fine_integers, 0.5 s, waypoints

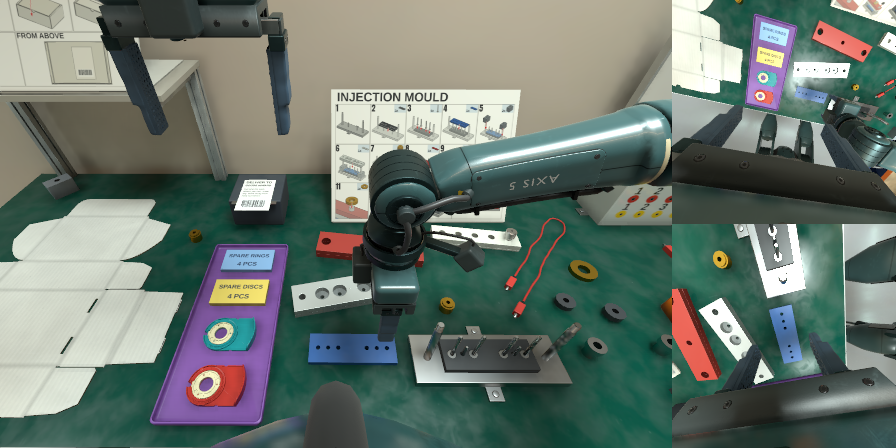R 361 -67 132, 0 -2 -100, -100 1 0, 68. L 401 111 394, 0 0 -100, 0 -100 0, 110. Base. Head 0 43. Camera 112 0 526, 73 0 -68, 0 -100 0
36083,-6697,13159,22005,-22214,124,6797,40143,11108,39351,31414,16,-1,11000,0,0,0,-6,7489

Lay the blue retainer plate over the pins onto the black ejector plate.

36474,-2960,6318,22048,-22269,223,6797,40143,11095,39352,31406,14,-1,11000,-4,-3,0,-9,7485
